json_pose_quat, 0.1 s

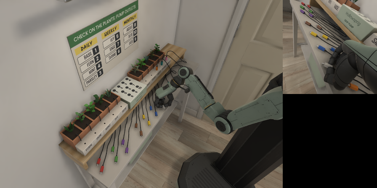R 202 -491 -2, 7 14 -99, 88 -47 0, 0, tips 22 41 127, 26 67 129, 8 52 86, -13 48 76. Base. Camera 733 48 884, -39 -57 -72, -83 56 0
{"arm": {"position": [0.202, -0.491, -0.002], "rotation": [0.043, -0.855, -0.512, -0.068], "gripper": 0.000, "thumb": [0.022, 0.041, 0.127], "index": [0.026, 0.067, 0.129], "middle": [0.008, 0.052, 0.086], "ring": [-0.013, 0.048, 0.076]}, "base": [0.000, 0.000, 0.000]}

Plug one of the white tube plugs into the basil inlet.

{"arm": {"position": [0.202, -0.491, 0.011], "rotation": [0.028, -0.855, -0.515, -0.056], "thumb": [0.025, 0.058, 0.119], "index": [0.028, 0.051, 0.121], "middle": [0.008, 0.052, 0.082], "ring": [-0.013, 0.048, 0.073]}}
